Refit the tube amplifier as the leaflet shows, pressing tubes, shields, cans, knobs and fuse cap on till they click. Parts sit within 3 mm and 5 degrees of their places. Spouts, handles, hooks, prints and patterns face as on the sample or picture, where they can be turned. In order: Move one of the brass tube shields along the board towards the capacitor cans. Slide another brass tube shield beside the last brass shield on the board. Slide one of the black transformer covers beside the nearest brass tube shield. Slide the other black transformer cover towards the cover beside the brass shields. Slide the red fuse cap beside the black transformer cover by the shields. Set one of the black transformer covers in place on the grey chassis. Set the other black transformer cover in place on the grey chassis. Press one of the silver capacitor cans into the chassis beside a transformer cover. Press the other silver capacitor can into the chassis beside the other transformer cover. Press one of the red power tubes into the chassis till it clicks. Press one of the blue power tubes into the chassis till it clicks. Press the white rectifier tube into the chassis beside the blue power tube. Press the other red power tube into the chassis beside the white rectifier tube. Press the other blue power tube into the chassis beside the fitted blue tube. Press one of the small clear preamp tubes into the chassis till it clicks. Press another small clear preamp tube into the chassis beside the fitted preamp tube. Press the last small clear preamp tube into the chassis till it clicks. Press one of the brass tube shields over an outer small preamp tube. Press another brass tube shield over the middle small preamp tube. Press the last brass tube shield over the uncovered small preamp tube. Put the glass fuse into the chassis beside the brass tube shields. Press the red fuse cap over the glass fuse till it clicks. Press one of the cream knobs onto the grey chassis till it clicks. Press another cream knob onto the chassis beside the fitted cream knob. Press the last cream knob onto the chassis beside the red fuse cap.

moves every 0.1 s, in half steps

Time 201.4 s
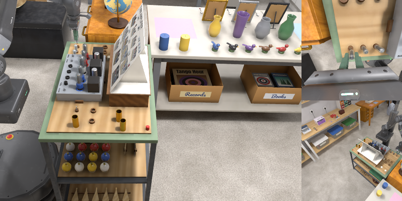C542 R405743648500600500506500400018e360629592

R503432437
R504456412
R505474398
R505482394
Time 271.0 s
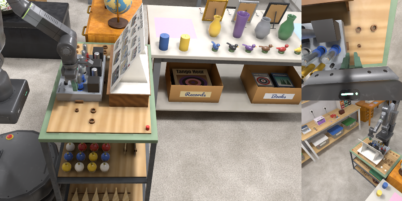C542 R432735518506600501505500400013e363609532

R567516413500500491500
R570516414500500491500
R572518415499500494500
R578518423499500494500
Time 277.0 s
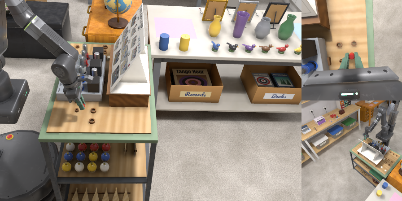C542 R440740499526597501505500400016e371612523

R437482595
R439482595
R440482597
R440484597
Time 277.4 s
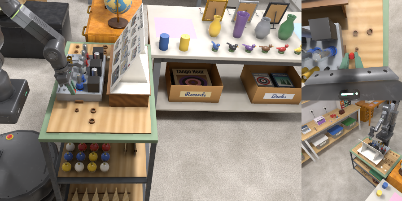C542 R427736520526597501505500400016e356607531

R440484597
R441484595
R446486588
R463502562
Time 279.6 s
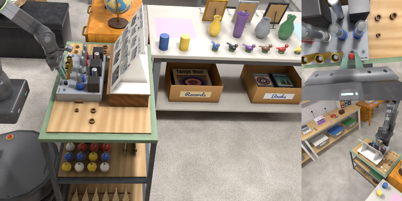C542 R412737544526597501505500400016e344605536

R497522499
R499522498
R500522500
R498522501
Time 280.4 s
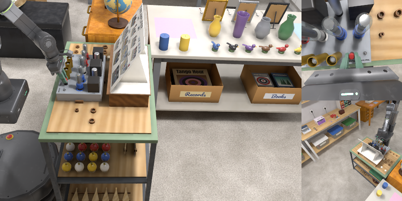C542 R412743544527596502505500400017e352606539

hold
hold
R497510499
R497502499499500503510
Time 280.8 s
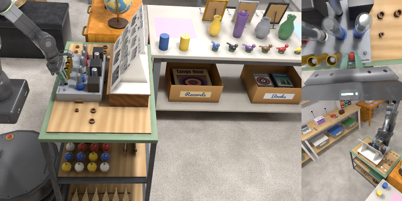C542 R412743544527596502505500400016e351606539

R497500499499500503505
hold
hold
hold
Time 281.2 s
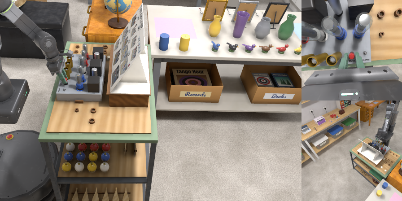C542 R412743544526596501505500400021e351606539

hold
hold
hold
R500478500
R500454500
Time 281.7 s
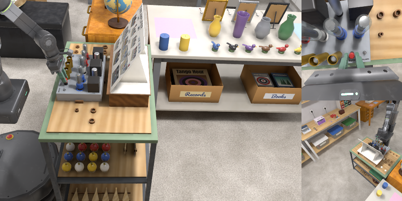C542 R412741544526597501505500400021e349606538

R500424500
R501404502
R507394514
R517404532499504498500
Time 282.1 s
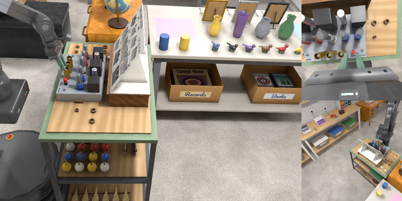C542 R413720546527596501505500400021e331604529

R534442561498508496500
R548482586497510495500
R556506599499512494500
R556514599499512494500
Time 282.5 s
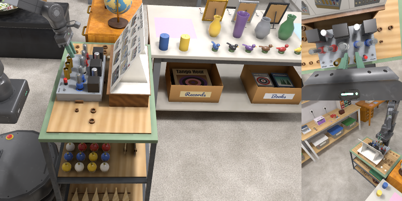C542 R421715561530595498498499400021e336604534

R556516599499512494500
R556516599499512494500
R554516600501512493500
R554516599501512493516
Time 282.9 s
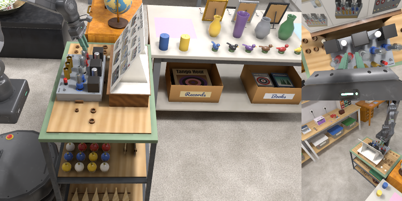C542 R433719583533594494488498401021e351608549

R554514599501512493500
R554514599499512494500
R554514599499510494500
R553514597499510494500
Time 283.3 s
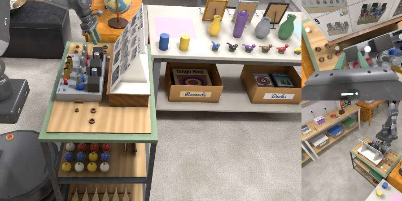C542 R446722607537592489479497402037e362615565

R553514597501512493500
R555514596501512493500
R553512597499512494500
R554512594499512494500
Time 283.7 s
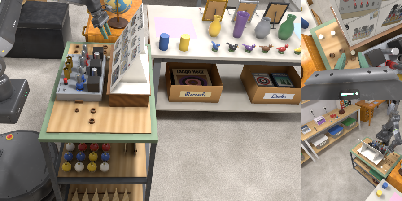C542 R458725628540591485469498405037e372627581

R564514587500512491500
R577514574500512491500
R592514549498512492500
R602516524499512494500
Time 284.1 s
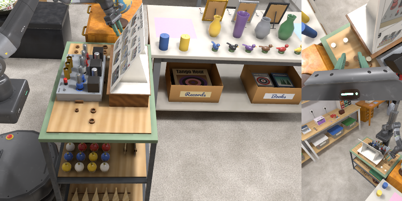C542 R475729642543588480460498408037e383645595

R603530506501512493500
R591548496501510493500
R560574496
R527588496498502496500
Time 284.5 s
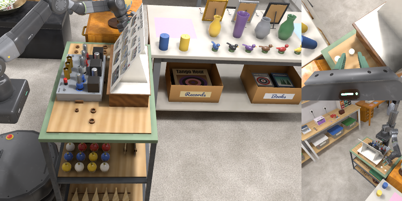C542 R492742642544587477455499411037e396664600

R506576499
R500554500
R499526498
hold
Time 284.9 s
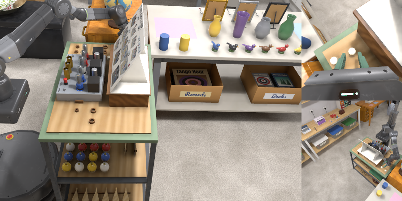C542 R493752642545586477455499411037e398671602

hold
hold
R496498497
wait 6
R496496497
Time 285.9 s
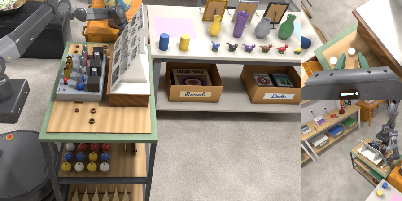C542 R492752642545586477455499411037e398671602

hold
hold
R499496498
hold
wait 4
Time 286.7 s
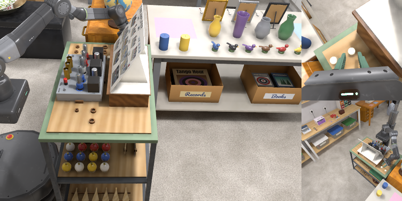C542 R492752642545586477455499411037e397670602

R503508496502500499500
R508520494
R511528490
R513528490
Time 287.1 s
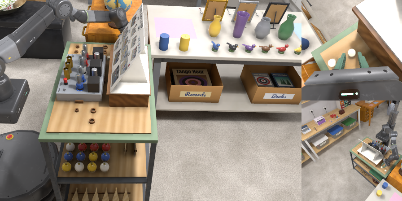C542 R494756641545586477455500411037e399673602

R513526490
R512520492
R505510496
hold
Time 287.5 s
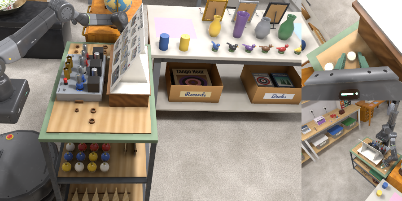C542 R496760640545586477455500411037e401676602

hold
R499498498500500500476
hold
hold
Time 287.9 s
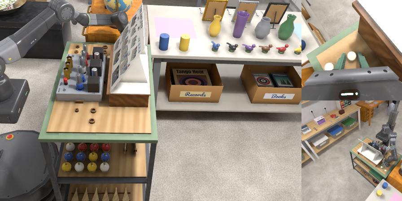C542 R496760640545586477455500411037e401677602

hold
hold
hold
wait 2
R488478503
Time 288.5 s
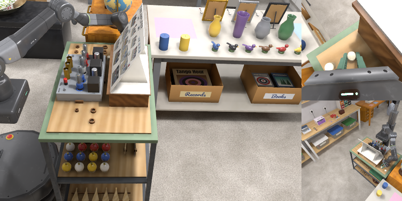C542 R496760640545586477455500411026e401676602

R473460508
R445448511502494499500
R418454510500490500500
R399460506500486500500
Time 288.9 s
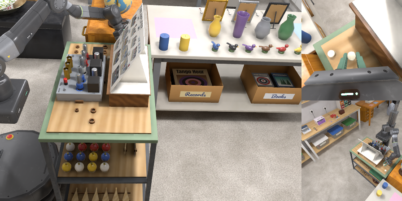C542 R483751643546586480459500409026e394663601

R391474499499484503500
R388478485501482502500
R391480470501482502500
R396478454500482500500
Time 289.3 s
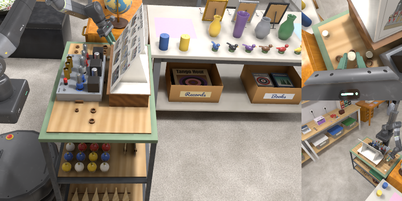C542 R463747640548586486470501404026e380644596

R401480445498482501500
R405482439498482501500
R405482437501482502500
R405480435501484502500
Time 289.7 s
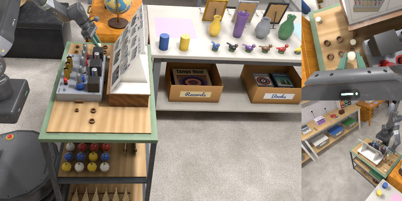C542 R440742626550587493485501401026e368628586

R404480437500484500500
R405482437498482501500
R407482436498482501500
R409482439500484500500
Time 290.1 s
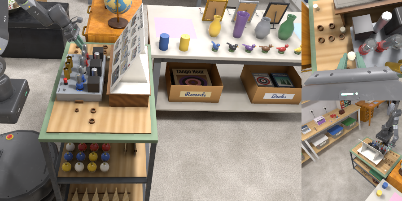C542 R420738613551586499498500400026e356617573

R415486443500484500500
R438502459501488502500
R466516476501494502500
R489516492
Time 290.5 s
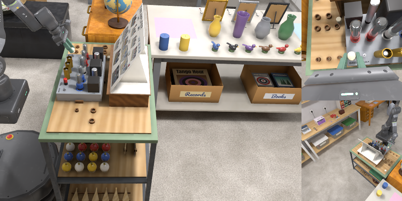C542 R409739606550586503505501400026e349612565

hold
hold
R499500498
hold
hold
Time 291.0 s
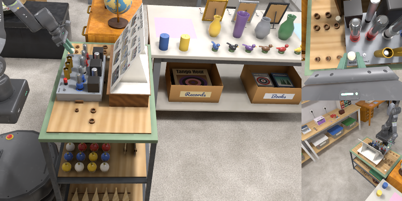C542 R409740606550587503505500400026e350612566

hold
hold
R502498499
R504500498
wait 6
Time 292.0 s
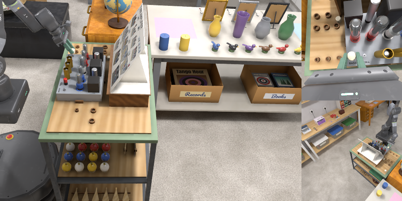C542 R409740606550587503505500400026e350612566

R499506498
R499516498
R499520498
R499520498
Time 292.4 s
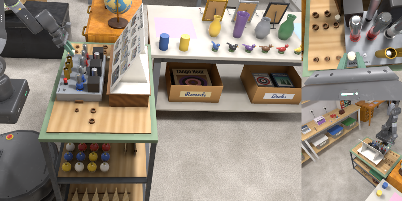C542 R409742606550587503505500400026e352614568

R498520496
R499524498
R500522500
R499520498
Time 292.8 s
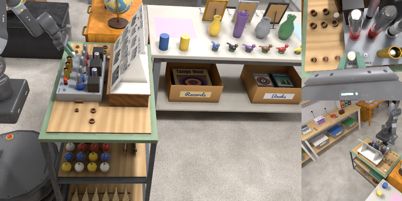C542 R409746606550586503505500400026e354615570

R499522498
hold
hold
R499512498
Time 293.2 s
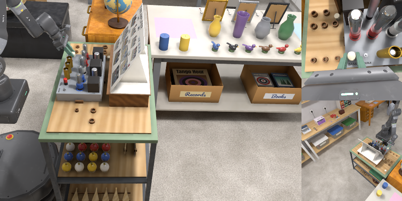C542 R409746606552585503505501400026e355615571

R499502498498500505510
R499500498498500505509
hold
hold
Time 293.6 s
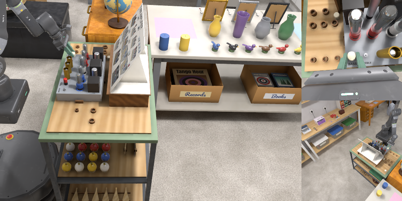C542 R409746606550586503505500400030e354615570

hold
hold
hold
hold
hold
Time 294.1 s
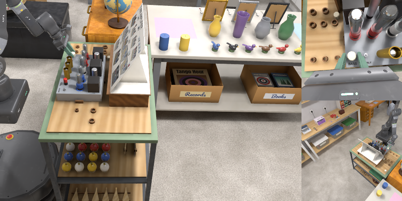C542 R409746606550587502505500400035e354615570

R499478498
R501454497
R501424497
R504406500
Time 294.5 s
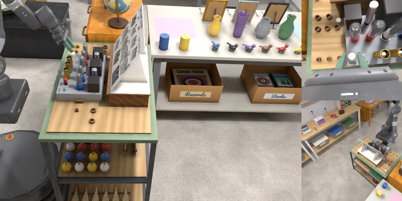C542 R409734606550587503506500400035e348611563

R520406515
R544424528
R572466543
R588504554499500498503
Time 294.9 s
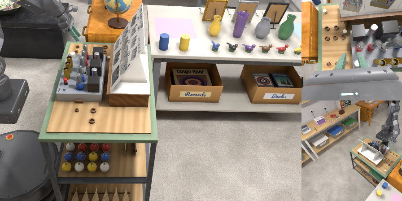C542 R420722613549587503506500400035e346609558

R594526557
R594528557
R594528557
R594528557
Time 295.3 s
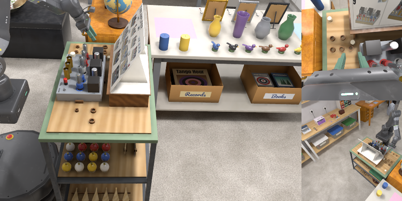C542 R440728626550587502505499400038e359618573

R593528555
R593528555
R592528558
R592526558502500499500
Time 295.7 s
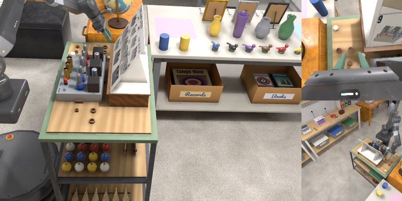C542 R460735638550587502505499400038e373630585

R591526556
R591526556
R591526556
R589526557
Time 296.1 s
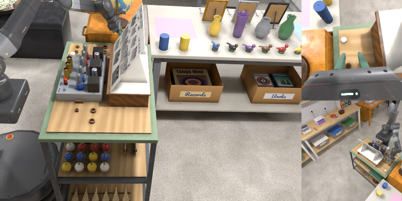C542 R480741651549587502505500400038e385647595

R585534553
R573542545
R544544528
R519538511
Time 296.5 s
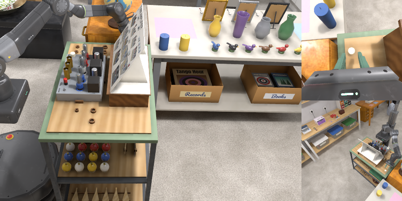C542 R493750659549587502505500400038e395668603

R503520501
hold
hold
hold
R499498498
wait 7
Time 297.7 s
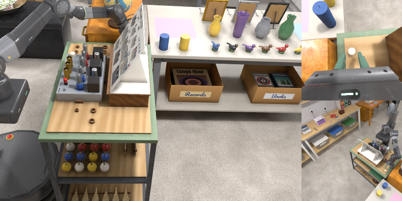C542 R493752659550587503505500400038e396670603

R495496498
hold
hold
hold
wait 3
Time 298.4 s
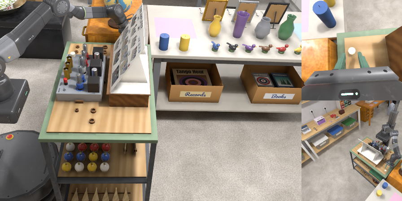C542 R493752659550587503505500400038e396669603

R505508497
R510518498
R514528498
R515528499
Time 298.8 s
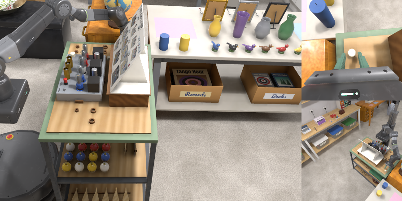C542 R495756659550587503505500400038e397673604

R514526498
R511520499
R506510499
hold
